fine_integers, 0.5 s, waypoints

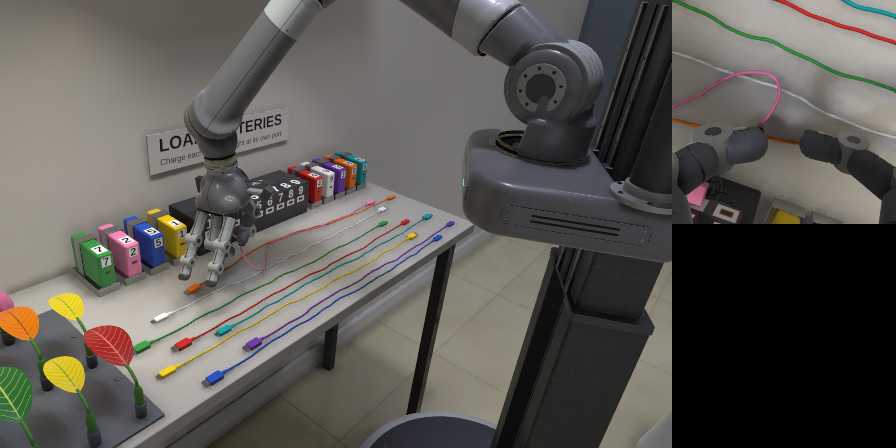R 576 -1 73, -12 -7 -99, 19 98 -9, 22, tips 0 -24 158, 30 124 157, 0 22 160, -30 124 157. Base. Camera 223 848 608, 16 -88 -46, -97 -22 8
57625,-96,7321,-2984,-30126,1275,2223,0,-2392,15759,3034,12446,15727,0,2162,16013,-3034,12450,15679,0,0,0

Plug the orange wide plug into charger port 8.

60355,2575,7319,5991,-30349,406,2238,0,-2378,15764,3034,12482,15707,0,2124,16023,-3034,12432,15697,24,0,-2
